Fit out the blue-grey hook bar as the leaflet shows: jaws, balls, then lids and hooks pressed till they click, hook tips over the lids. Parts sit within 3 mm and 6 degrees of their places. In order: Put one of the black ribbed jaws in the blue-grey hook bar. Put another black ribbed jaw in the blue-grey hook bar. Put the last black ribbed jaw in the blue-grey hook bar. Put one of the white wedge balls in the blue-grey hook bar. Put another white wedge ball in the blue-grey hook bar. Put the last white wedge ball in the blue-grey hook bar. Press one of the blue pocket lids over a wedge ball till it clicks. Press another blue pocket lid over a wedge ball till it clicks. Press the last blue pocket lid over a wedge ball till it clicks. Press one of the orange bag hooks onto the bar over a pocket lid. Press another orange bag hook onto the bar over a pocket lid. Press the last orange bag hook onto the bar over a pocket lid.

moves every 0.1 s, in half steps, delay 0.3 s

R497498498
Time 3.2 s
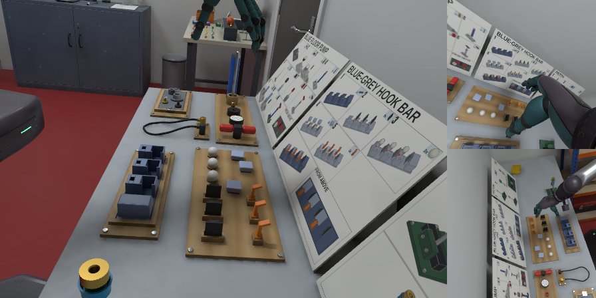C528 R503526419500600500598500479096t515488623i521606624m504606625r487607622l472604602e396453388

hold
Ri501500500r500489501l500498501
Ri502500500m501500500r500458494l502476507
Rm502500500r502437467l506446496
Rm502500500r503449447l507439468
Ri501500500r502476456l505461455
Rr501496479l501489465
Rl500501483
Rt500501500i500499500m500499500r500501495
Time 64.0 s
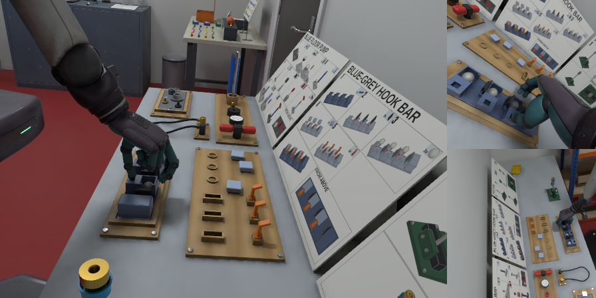C528 R470590395500600500600500502046t515516624i524577626m506577625r490540562l479539556e412459371

R498496499r500500502
R502484501r500500502
R506472506
R523466523501502498500r500500501
R542470542501504498500
R563480564500506500500
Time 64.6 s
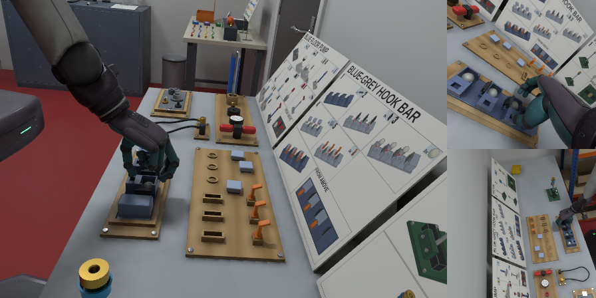C528 R471589396500600500600500502045t515517624i524577625m506577625r490540565l479539559e411458371

R578490578500506500500
R586496587500506500500
R591498587500508500500
R593498588500508500500
R591498590500508500500
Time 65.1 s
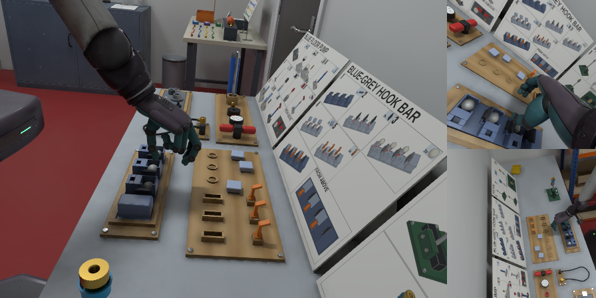C528 R482584407500600500600500499045t515517624i524577625m506577625r490540566l479539560e412457380

R590498589501506498500
R590498589501506498500
R588502585501508498500
R583510582
R567526566501506498500
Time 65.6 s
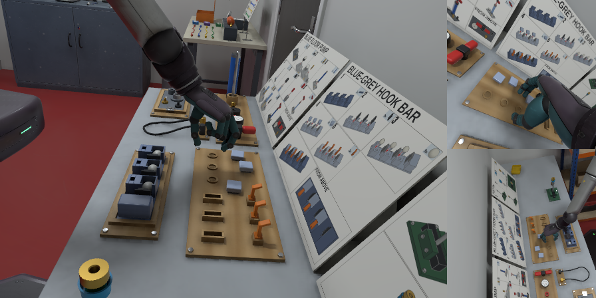C528 R501584424500600500600500494046t515517624i524577625m506577625r490540566l479539560e428465388

R548540547501504498500
R527544525501504498500
R512538511
R501522503
hold
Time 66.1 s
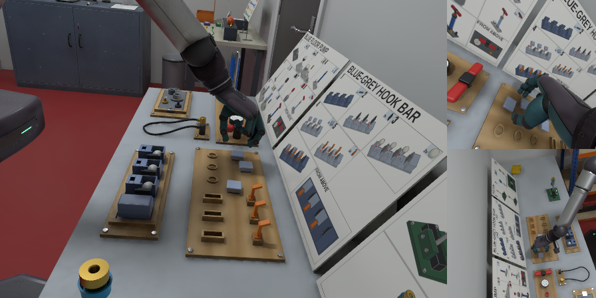C528 R518589441500600500599500490046t515517624i524577625m506577625r490540566l479539560e442476395

hold
hold
hold
R498508499
R498518499
R498524499
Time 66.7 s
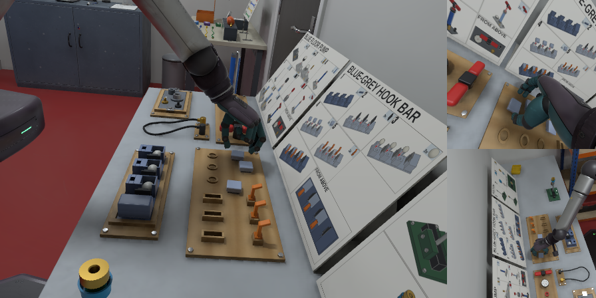C528 R519593441500600500599500489046t515517624i524577625m506577625r490540566l479539560e445480398

R498520499
R498514499
R498508499
hold
hold
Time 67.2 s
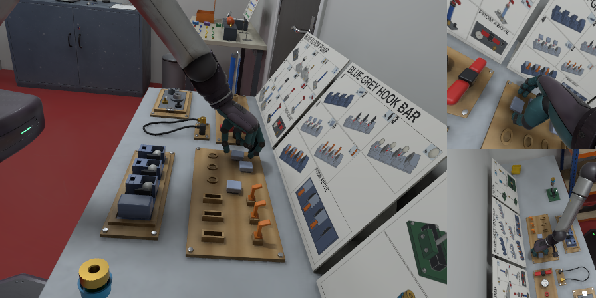C528 R519597442500600500599500489046t515517624i524577625m506577625r490540566l479539560e446481399

hold
Rt500504500i500495500m500495500
hold
Rt500504500i500495500m500495500
Rt500503500i500496500m500495500
Rt500503500i500496500m500495500
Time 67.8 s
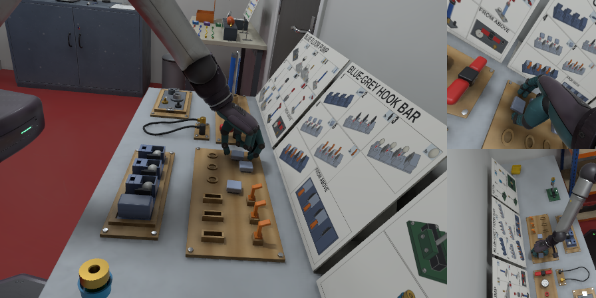C528 R519598442500600500599500489042t515518624i524575625m506575625r490540566l479539560e446482400

Rt500503500i500496500m500495500
Rt500503500i500496500m500495500
Rt500499500i500496500m500499500
Ri500498500
Rt501509498i499497499m500495498r500500499l500500499
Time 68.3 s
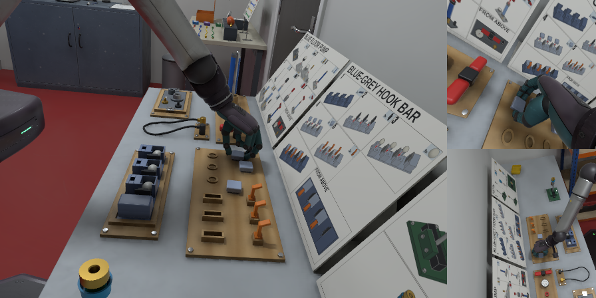C528 R519598442500600500599500489031t515522624i524568625m506568626r490540566l479539560e446482400

Rt502521496i499493498m500491497r500500497l500500497
Rt503527493i499489497m500488495l501500497
R497496498t502525493r500500497
R497486498t502525492i498487496m499486494r500500497l501501498
R497472498l500500498
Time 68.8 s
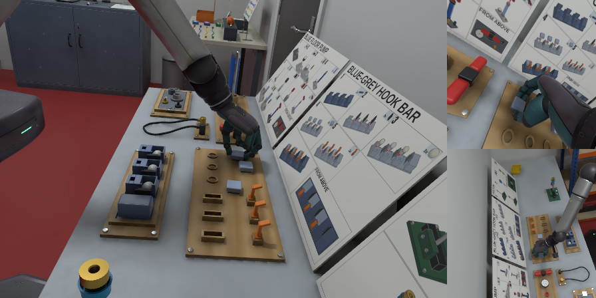C528 R519598442500600500599500489027t515524624i523567625m506566625r490540564l479539558e446482400

R495450497497500501500m499486495r500500497l500500498
R486434496496498502500r500500497l500500498
R458430487495494504500
R427436480496492507500r500501498l500501498e445444463
R399458471494492508500e437442468
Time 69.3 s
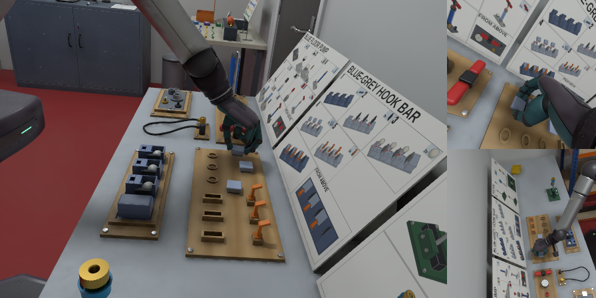C528 R518593441500600500599500489027t515524624i523566625m506566625r491540560l479540554e445480399

R385478467493492507500e435448476
R376494465493490507500t501525492r499501499l500501499
R375498464493490507500
R376498465494490508500
R381500466494492508500r500502499
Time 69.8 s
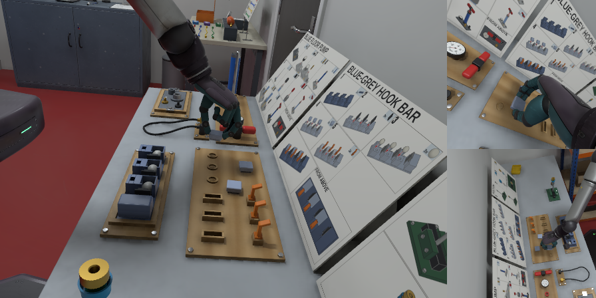C528 R501583437496600495600504494027t515524624i523566625m506566625r491541557l479541552e433469393

R395502471494494508500
R411506474494494506500
R440510482
R465516488498496503500
R484514494
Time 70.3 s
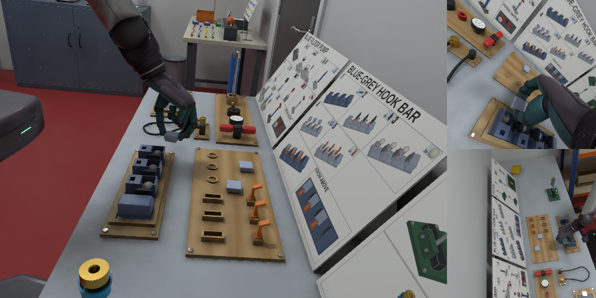C528 R478583430492599491600508500027t515524624i523566625m506566625r490543556l478542551e418460391

R492508497
hold
hold
hold
R499508502500498500500
